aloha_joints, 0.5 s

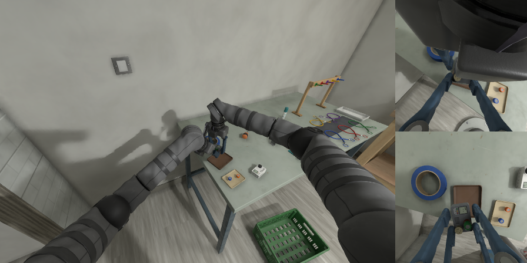R joints 77 32 -80 73 -143 109 56, 653 -238 89, 8 -9 -99, -76 -64 0, 58. L joints 52 -5 -55 73 59 -83 32, 624 -202 92, 39 -48 -79, -77 -64 1, 43. Camera 105 -18 641, 78 -16 -60, -20 -98 0
[0.915, -0.093, -0.963, 1.282, 1.034, -1.449, 0.564, 0.35, 1.339, 0.552, -1.397, 1.273, -2.502, 1.895, 0.969, 0.46]

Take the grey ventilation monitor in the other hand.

[0.915, -0.093, -0.963, 1.283, 1.033, -1.449, 0.564, 0.27, 1.376, 0.664, -1.345, 1.351, -2.462, 1.938, 1.011, 0.34]
